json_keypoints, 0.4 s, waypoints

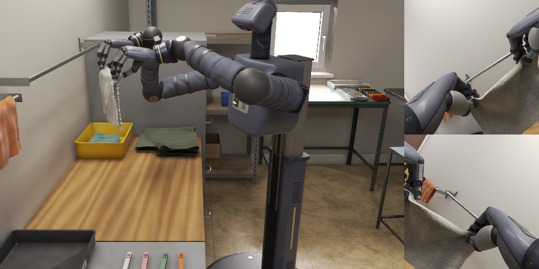R 602 -125 497, 59 15 -80, 79 11 60, 0, tips 14 35 125, 17 52 126, 3 48 126, -12 48 120, -28 49 109. L 593 49 497, 61 -20 -76, -75 17 -64, 0, tips 15 -36 124, 26 -51 126, 4 -50 127, -12 -48 120, -28 -49 109. Base. Camera 834 1274 731, -38 -87 -33, -92 39 1
{"right": {"points": [531.9, -142.3, 592.1, 594.4, -125.8, 490.5, 610.4, -123.7, 502.7], "thumb": [14.0, 34.8, 124.5], "index": [16.6, 51.8, 125.7], "middle": [2.8, 48.2, 125.6], "ring": [-12.1, 47.9, 120.1], "little": [-27.7, 49.3, 108.8]}, "left": {"points": [519.4, 73.1, 589.1, 585.6, 51.2, 491.0, 600.5, 47.7, 503.9], "thumb": [15.4, -36.3, 124.5], "index": [25.7, -50.7, 125.9], "middle": [3.8, -49.9, 126.9], "ring": [-12.1, -48.2, 120.3], "little": [-27.9, -49.3, 109.4]}, "base": [0.0, 0.0, 0.000]}

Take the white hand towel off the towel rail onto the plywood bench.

{"right": {"points": [528.4, -167.3, 529.0, 582.6, -142.0, 424.6, 598.8, -138.4, 435.7], "thumb": [17.7, 62.8, 112.6], "index": [19.6, 35.6, 118.8], "middle": [4.7, 39.6, 121.1], "ring": [-12.1, 48.3, 120.1], "little": [-27.7, 50.0, 108.8]}, "left": {"points": [486.3, 50.8, 524.7, 550.7, 32.3, 424.6, 566.3, 30.2, 437.0], "thumb": [18.4, -64.2, 112.5], "index": [19.7, -34.7, 118.9], "middle": [4.9, -39.9, 121.5], "ring": [-12.1, -48.1, 120.3], "little": [-27.9, -50.1, 109.4]}, "base": [-0.1, 0.0, 0.001]}
